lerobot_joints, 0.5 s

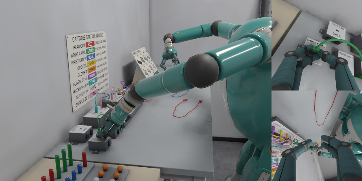R joints 67 91 -64 92 -33 77 16, 414 -309 1002, -12 74 -67, -97 7 25, 23, tips 0 -21 145, 12 19 147, -12 19 147. L joints 65 72 -72 101 -141 45 -1, 596 319 858, 67 -2 -74, 25 -93 25, 0, tips 0 9 143, 12 -16 147, -12 4 139. Torso joints 473. Base. Camera 201 1284 1275, 25 -94 -24, -97 -25 -3
{"right_j1.pos": 67.2, "right_j2.pos": 91.1, "right_j3.pos": -64.4, "right_j4.pos": 91.7, "right_j5.pos": -33.3, "right_j6.pos": 76.8, "right_j7.pos": 16.0, "right_grip.pos": 18, "right_thumb_x.pos": 0.0, "right_thumb_y.pos": -20.6, "right_thumb_z.pos": 145.5, "right_index_x.pos": 11.5, "right_index_y.pos": 19.3, "right_index_z.pos": 146.8, "right_middle_x.pos": -11.5, "right_middle_y.pos": 19.2, "right_middle_z.pos": 146.7, "left_j1.pos": 64.6, "left_j2.pos": 72.1, "left_j3.pos": -72.1, "left_j4.pos": 101.4, "left_j5.pos": -140.9, "left_j6.pos": 44.6, "left_j7.pos": -1.1, "left_grip.pos": 0, "left_thumb_x.pos": 0.0, "left_thumb_y.pos": 8.8, "left_thumb_z.pos": 142.9, "left_index_x.pos": 11.5, "left_index_y.pos": -15.9, "left_index_z.pos": 146.9, "left_middle_x.pos": -11.5, "left_middle_y.pos": 4.0, "left_middle_z.pos": 139.1, "t1.pos": 473.2, "forward.pos": 0.0, "left.pos": 0.0, "turn_left.pos": 0.0}

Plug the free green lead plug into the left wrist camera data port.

{"right_j1.pos": 67.4, "right_j2.pos": 91.3, "right_j3.pos": -64.3, "right_j4.pos": 91.9, "right_j5.pos": -33.3, "right_j6.pos": 76.8, "right_j7.pos": 16.1, "right_grip.pos": 18, "right_thumb_x.pos": 0.0, "right_thumb_y.pos": -19.9, "right_thumb_z.pos": 144.8, "right_index_x.pos": 11.5, "right_index_y.pos": 19.1, "right_index_z.pos": 146.8, "right_middle_x.pos": -11.5, "right_middle_y.pos": 19.5, "right_middle_z.pos": 146.8, "left_j1.pos": 64.7, "left_j2.pos": 72.1, "left_j3.pos": -72.1, "left_j4.pos": 101.2, "left_j5.pos": -140.3, "left_j6.pos": 44.3, "left_j7.pos": -1.6, "left_grip.pos": 0, "left_thumb_x.pos": 0.0, "left_thumb_y.pos": 1.4, "left_thumb_z.pos": 139.1, "left_index_x.pos": 11.5, "left_index_y.pos": -6.9, "left_index_z.pos": 144.1, "left_middle_x.pos": -11.5, "left_middle_y.pos": 6.5, "left_middle_z.pos": 138.1, "t1.pos": 473.0, "forward.pos": 0.1, "left.pos": 0.0, "turn_left.pos": 0.0}
